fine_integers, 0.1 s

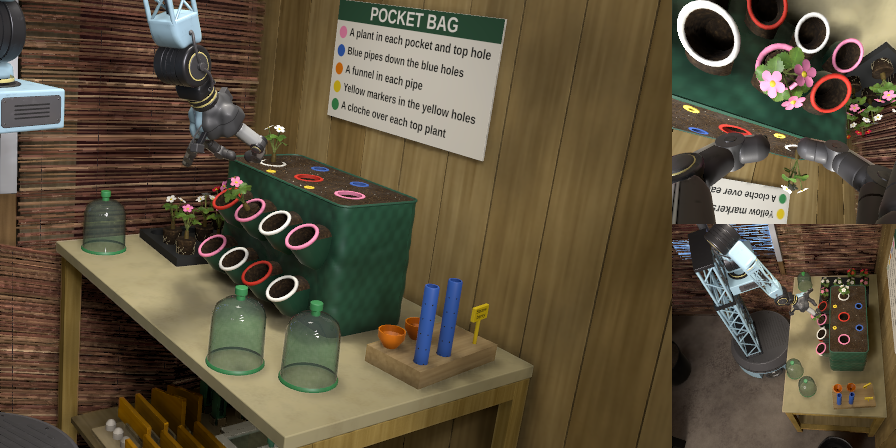R 434 -375 326, 69 -6 -72, -5 99 -12, 26, tips 0 -26 158, 30 124 157, 0 23 160, -30 125 157. Camera -953 -1412 682, 84 47 -27, 52 -85 11
43404,-37529,32620,-1173,23820,-1237,2629,0,-2612,15782,3034,12443,15721,0,2347,16025,-3034,12452,15679

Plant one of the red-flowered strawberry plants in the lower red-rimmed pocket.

47469,-34595,32773,281,24335,-836,2629,0,-2681,15783,3034,12479,15743,0,2438,16021,-3034,12401,15730
